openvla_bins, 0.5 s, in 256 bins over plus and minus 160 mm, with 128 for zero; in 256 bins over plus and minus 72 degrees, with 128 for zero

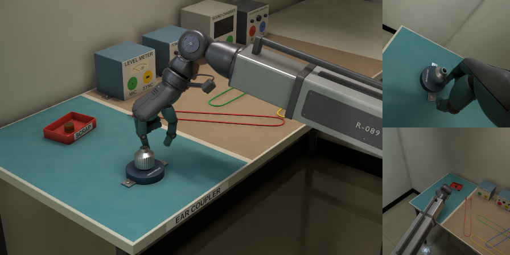R -82 36 1305, 0 89 47, -90 20 -39, 18, tips 14 16 121, 16 65 122, 7 33 75, -7 29 68, -17 31 61. Base. Camera 695, 0 -88 -47

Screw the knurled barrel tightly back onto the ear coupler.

141 129 125 128 128 128 64 128 128 128 128 138 128 128 128 128 128 128 128 128 128 128 128 128 128
